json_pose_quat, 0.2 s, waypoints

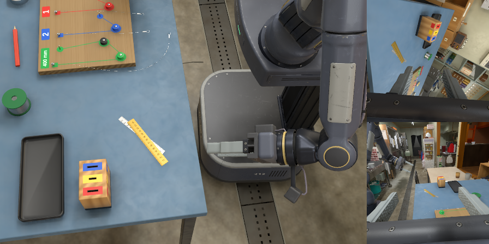R 448 -111 301, -1 100 -7, 100 2 5, 110. L 290 508 187, 90 -17 -41, 44 25 86, 54. Camera 397 839 942, -5 -46 -88, -100 4 3
{"right": {"position": [0.448, -0.111, 0.301], "rotation": [0.474, -0.502, -0.532, -0.490], "gripper": 0.110}, "left": {"position": [0.290, 0.508, 0.187], "rotation": [0.471, 0.548, 0.635, 0.271], "gripper": 0.054}}

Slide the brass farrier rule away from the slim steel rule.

{"right": {"rotation": [0.474, -0.501, -0.532, -0.490]}, "left": {"position": [0.309, 0.506, 0.168], "rotation": [0.400, 0.682, 0.537, 0.294], "gripper": 0.047}}
